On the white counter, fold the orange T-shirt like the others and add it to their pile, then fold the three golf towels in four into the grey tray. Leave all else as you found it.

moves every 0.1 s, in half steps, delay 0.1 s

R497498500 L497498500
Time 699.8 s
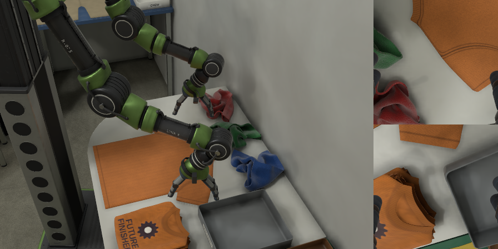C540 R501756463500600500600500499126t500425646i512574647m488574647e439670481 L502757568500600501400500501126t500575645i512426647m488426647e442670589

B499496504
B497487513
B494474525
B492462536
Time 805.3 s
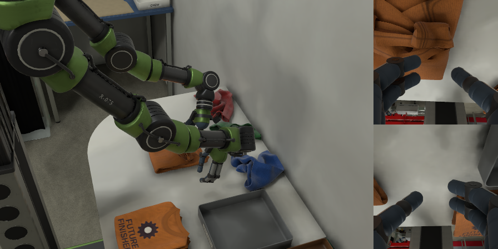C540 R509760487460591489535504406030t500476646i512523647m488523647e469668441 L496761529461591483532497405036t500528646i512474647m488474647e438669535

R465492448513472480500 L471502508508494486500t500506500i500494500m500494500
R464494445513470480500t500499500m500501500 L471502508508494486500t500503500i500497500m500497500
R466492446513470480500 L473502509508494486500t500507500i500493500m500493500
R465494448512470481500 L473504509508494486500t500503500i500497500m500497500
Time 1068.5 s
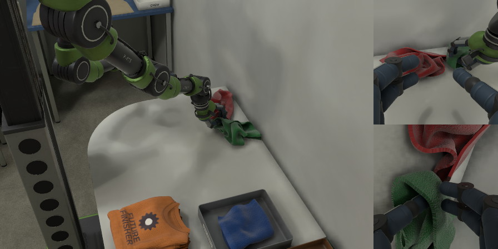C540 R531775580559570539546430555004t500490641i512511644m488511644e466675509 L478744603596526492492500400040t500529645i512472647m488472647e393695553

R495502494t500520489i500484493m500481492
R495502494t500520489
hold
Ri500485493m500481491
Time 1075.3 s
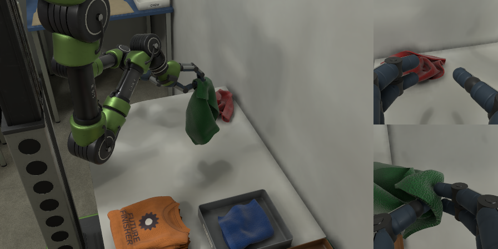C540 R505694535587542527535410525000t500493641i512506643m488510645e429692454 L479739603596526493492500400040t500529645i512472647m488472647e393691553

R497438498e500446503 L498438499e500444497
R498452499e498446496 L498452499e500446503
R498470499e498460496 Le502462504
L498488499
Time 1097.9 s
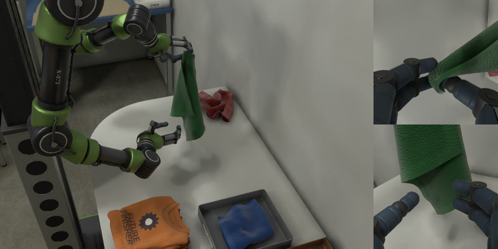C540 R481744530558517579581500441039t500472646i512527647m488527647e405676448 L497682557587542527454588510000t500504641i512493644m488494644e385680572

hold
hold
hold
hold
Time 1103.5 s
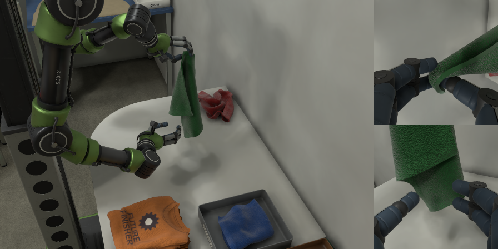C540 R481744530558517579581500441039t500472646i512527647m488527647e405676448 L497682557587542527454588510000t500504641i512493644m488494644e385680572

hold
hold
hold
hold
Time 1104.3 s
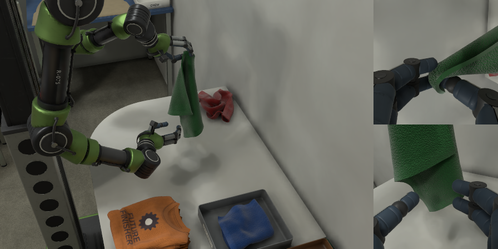C540 R481744530558517579581500441039t500472646i512527647m488527647e405676448 L497682557587542527454588510000t500504641i512493644m488494644e385680572

hold
hold
hold
hold
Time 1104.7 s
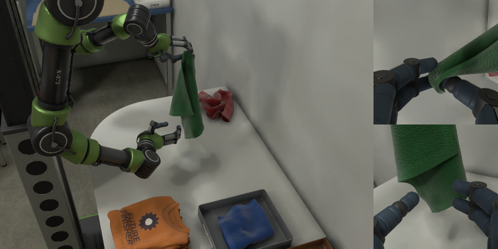C540 R481744530558517579581500441039t500472646i512527647m488527647e405676448 L497682557587542527454588510000t500504641i512493644m488494644e385680572

hold
hold
hold
hold
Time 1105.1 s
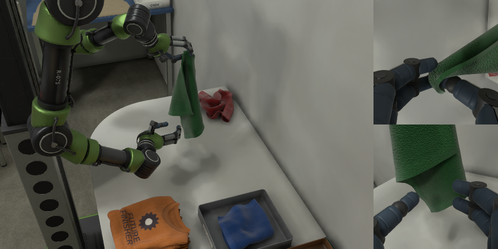C540 R481744530558517579581500441039t500472646i512527647m488527647e405676448 L497682557587542527454588510000t500504641i512493644m488494644e385680572

hold
hold
hold
hold
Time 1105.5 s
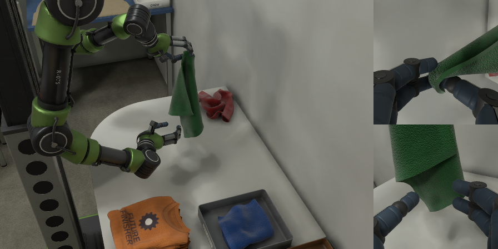C540 R481744530558517579581500441039t500472646i512527647m488527647e405676448 L497682557587542527454588510000t500504641i512493644m488494644e385680572

hold
hold
hold
hold
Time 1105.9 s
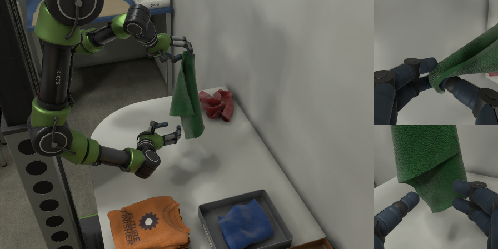C540 R481744530558517579581500441039t500472646i512527647m488527647e405676448 L497682557587542527454588510000t500504641i512493644m488494644e385680572

hold
L500498500503502500500
L500498500507504498500
L498496499510506497500
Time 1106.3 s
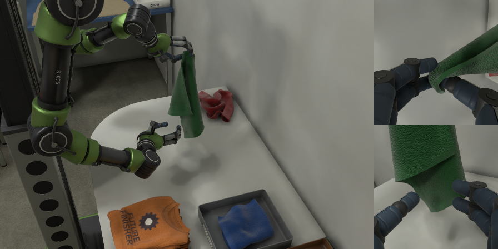C540 R481744530558517579581500441039t500472646i512527647m488527647e405676448 L497682557587542527454588511000t500504641i512493644m488494644e385680572

L497496500512506497500
L499496502515508497500
L499496502520510497500
L500494500524510495500
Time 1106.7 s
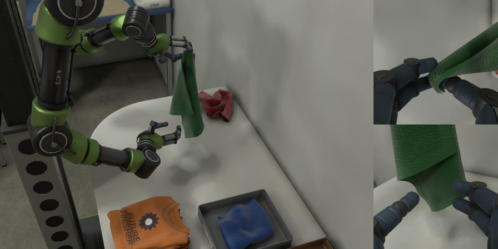C540 R481744530558517579581500441039t500472646i512527647m488527647e405676448 L497682557588539527456588518000t500504641i512493644m488494644e384679573

L500494500525512494500
L500494500526512495500
L500492500528514494500
L502492501529514495500
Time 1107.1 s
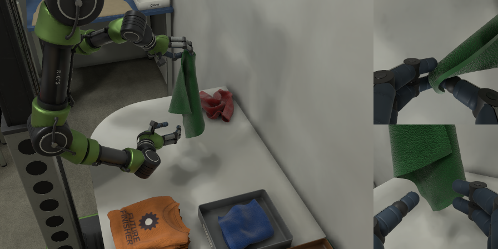C540 R481744530558517579581500441039t500472646i512527647m488527647e405676448 L497681557591533525460586533000t500504641i512493644m488494644e382679574

L500492503530514493500
L500492503530514493500
L500492500530514493500
L502492501530516493500
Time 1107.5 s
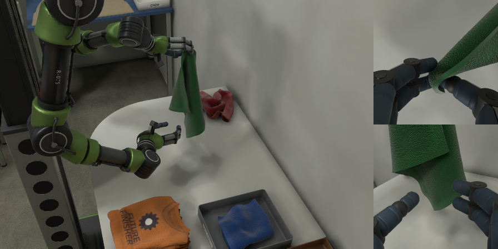C540 R480744530558517579581500441039t500472646i512527647m488527647e405676448 L498679558594525523466580550000t500504641i512493644m488494644e380678577

L502492501530516493500
L500492503530516493500
L500492500530514493500
L499492502530514493500
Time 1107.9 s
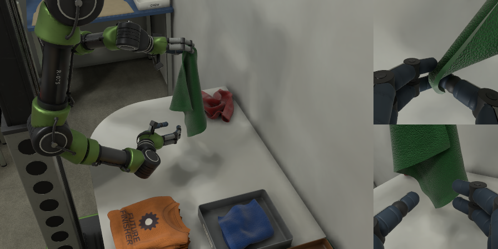C540 R480744530558517579581500441039t500472646i512527647m488527647e405676448 L498678558596519519473572564000t500504641i512493644m488494644e377677579

L502492501529514495500
L502492501528514494500
L500494503526514495500
L500494503525512494500t500480488
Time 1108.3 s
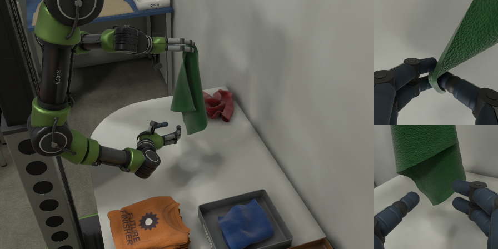C540 R480744530558517579581500441039t500472646i512527647m488527647e405676448 L498676558598512513483560578000t500504641i512493644m488494644e374676581

L500494503522510494500
L500494500521510496500i500518491
L500496500518508496500
L500496500515508497500
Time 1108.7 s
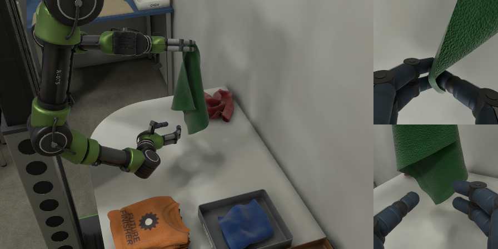C540 R480744530558517579581500441039t500472646i512527647m488527647e405676448 L499676558599508508489550586000t500504641i512493644m488494644e371675582

L500496500
L500496500507504498500
hold
hold
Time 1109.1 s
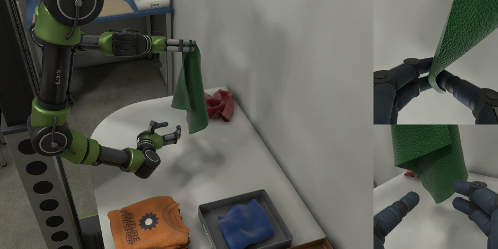C540 R480744530558517579581500441039t500472646i512527647m488527647e405676448 L499675558600506504494544590000t500504641i512493644m488494644e370675582

hold
hold
hold
hold
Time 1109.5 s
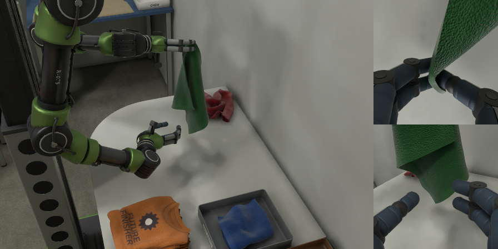C540 R480744530558517579581500441039t500472646i512527647m488527647e405676448 L499675558600505504494543590000t500504641i512493644m488494644e370675582

hold
hold
hold
hold
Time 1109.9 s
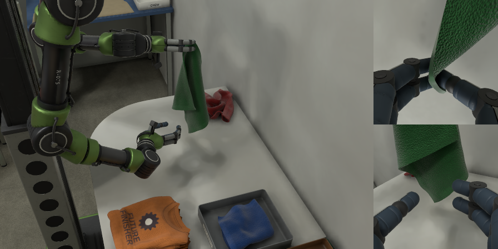C540 R480744530558517579581500441039t500472646i512527647m488527647e405676448 L499675558600505504494543590000t500504641i512493644m488494644e370675582

hold
hold
hold
hold
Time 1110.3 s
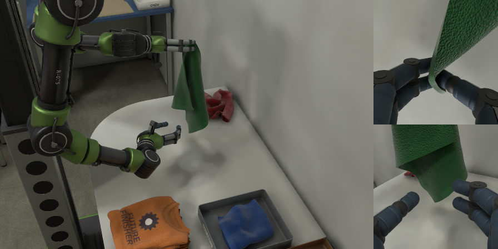C540 R480744530558517579581500441039t500472646i512527647m488527647e405676448 L499675558600505504494543590000t500504641i512493644m488494644e370675582

hold
hold
hold
hold
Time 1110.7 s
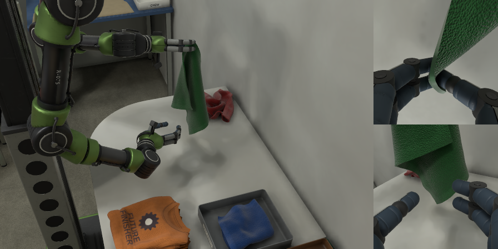C540 R480744530558517579581500441039t500472646i512527647m488527647e405676448 L499675558600505504494543590000t500504641i512493644m488494644e370675582

hold
hold
hold
hold
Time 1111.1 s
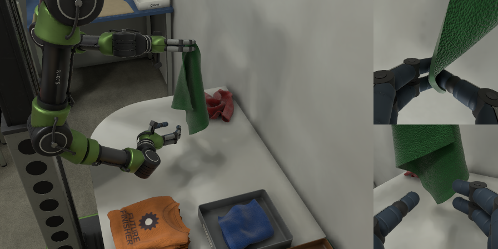C540 R480744530558517579581500441039t500472646i512527647m488527647e405676448 L499675558600505504494543590000t500504641i512493644m488494644e370675582

hold
hold
hold
hold
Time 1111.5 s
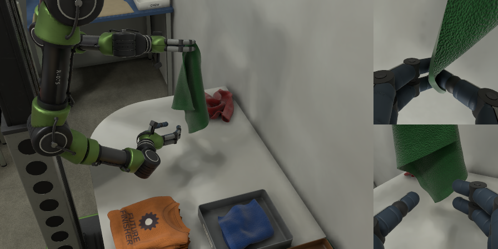C540 R480744530558517579581500441039t500472646i512527647m488527647e405676448 L499675558600505504494543590000t500504641i512493644m488494644e370675582

hold
hold
L498500499500502500500
L499500502500506500500
L499498502500510500500
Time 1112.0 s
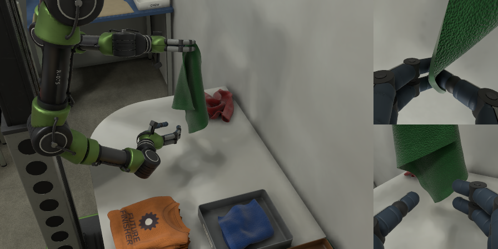C540 R480744530558517579581500441039t500472646i512527647m488527647e405676448 L499675558600505504495543590000t500504641i512493644m488494644e370675582

L498498503500512500500
L499498502500516500500
L499500502500520500500
L499502504500522500500
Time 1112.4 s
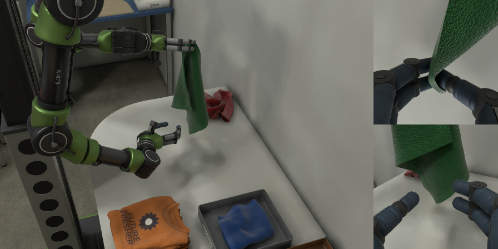C540 R480744530558517579581500441039t500472646i512527647m488527647e405676448 L499675558600505497500543590000t500504641i512493644m488494644e366674582

L499500504500526500500
L499500504500528500500
L499500504500530500500
L499500504500532500500
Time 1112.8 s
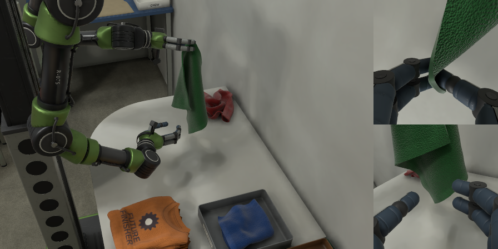C540 R480744530558517579581500441039t500472646i512527647m488527647e405676448 L499675559598506483513543589000t500504641i512493644m488494644e360671578

R500500500500498500500 L499500504501534498500
R500498500500492500500 L501500506501534498500
R503496500500486500500 L501498506501534498500
R503494500500482500500i500499500 L502498507501534498500
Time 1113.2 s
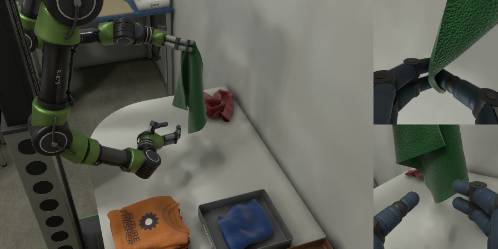C540 R480744530556517581582500443039t500472646i512527647m488527647e405676448 L499676559593506463531543585000t500504641i512493644m488494644e356670568

R504492501500480500500 L502496507501536498500
R504490501500480500500t500501500m500499500 L502498507501536498500
R504488501500478500500 L501496506501538498500
R503484502500478500500i500499500 L500496503500538497500
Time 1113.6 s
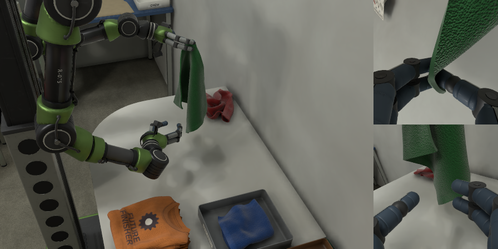C540 R481742530547517586588500452038t500472646i512527647m488527647e407677452 L499676560584506446547543577000t500504641i512493644m488494644e360672558

R505482504500478500500m500499500 L500496503500538497500
R505480504500478500500t500501500m500499500 L500498503500538497500
R505478504500478500500 L502498504501538498500
R505476504500478500500t500502500i500498500m500499500 L502498504501536498500
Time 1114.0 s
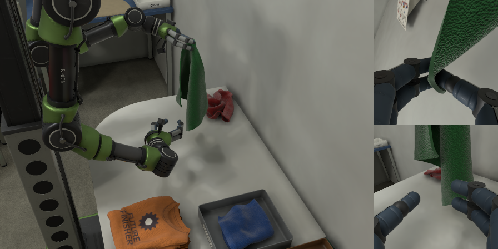C540 R481740531536517592593500464036t500473646i512526647m488526647e411678455 L499676560571505430562543566000t500504641i512493644m488494644e369675553

R506474505500478500500t500501500i500499500 L500498503501536498500
R506472505500480500500m500499500 L500500503500534500500
R506472505500480500500 L500500503500534500500
R506472505500482500500m500499500 L500500503500532500500
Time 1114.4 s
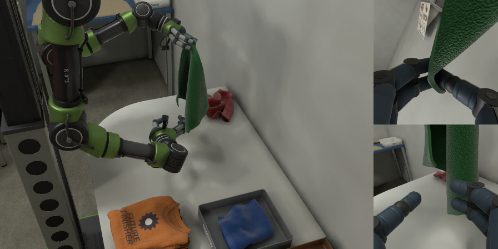C540 R482735531525517595597500475034t500474646i512525647m488525647e415679456 L500676561555505417574543552000t500504641i512493644m488494644e380678555

R504474505500482500500 L500498503500530500500t500480488
R504474505500484500500 L500500503500526500500
R504476505500486500500 L500500503502524501500
R503478502500488500500t500501500i500499500 L500500503503520500500
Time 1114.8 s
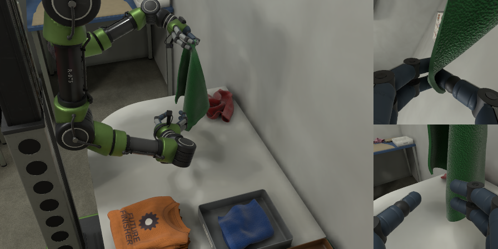C540 R483731532515518597599500485034t500474646i512525647m488524647e418680457 L500676561541505409582543539000t500504641i512493644m488494644e389680560

R502482501500490500500 L499498502501518498500
R502486501500492500500 L497498500500514500500
R499488502500494500500 L498498499500510500500
R499492502
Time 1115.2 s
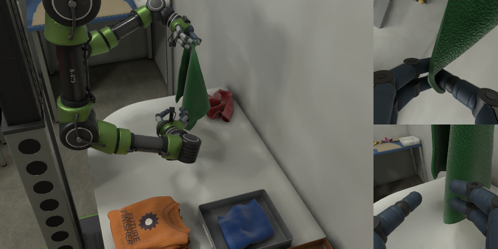C540 R484729533510518598599500490032t500475646i512524647m488524647e421680458 L500676562532505406585542532000t500504641i512493644m488494644e395681563

L498498499500504500500
R498498499500498500500
hold
hold
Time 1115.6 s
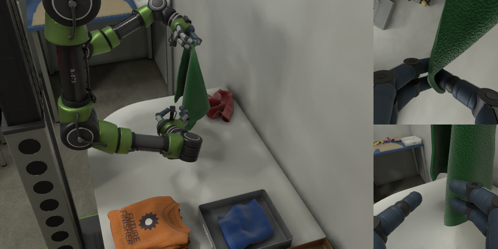C540 R484728533508518598600500492032t500475646i512524647m488524647e421680458 L500676561529505405586543529000t500504641i512493644m488494644e396681564

hold
hold
hold
hold
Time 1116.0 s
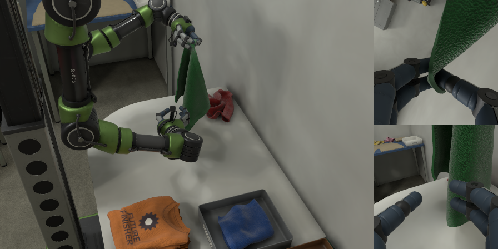C540 R484728533508518598600500492032t500475646i512524647m488524647e422680458 L500676562529505405586543529000t500504641i512493644m488494644e396681564

hold
L498500499
hold
hold
hold
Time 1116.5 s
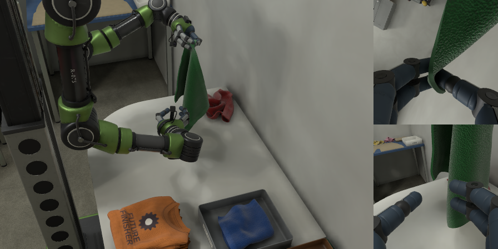C540 R484728533508518598600500492032t500475646i512524647m488524647e422680458 L500676561529505405586543529000t500504641i512493644m488494644e396681564

hold
hold
hold
hold
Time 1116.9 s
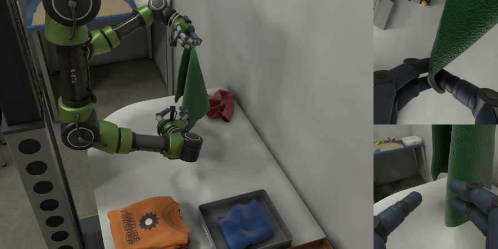C540 R484728533508518598600500492032t500475646i512524647m488524647e422680458 L500676561529505405586543529000t500504641i512493644m488494644e396681564

hold
hold
hold
hold
R497500508503506500500
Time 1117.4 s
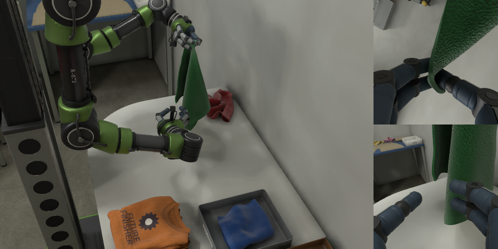C540 R484728533508518598600500492032t500475646i512524647m488524647e422680458 L500676561529505405586543529000t500504641i512493644m488494644e396681564

R494500518503514500500m500499500
R491502531503524500500
R490502540501532498500
R489504544501538498500
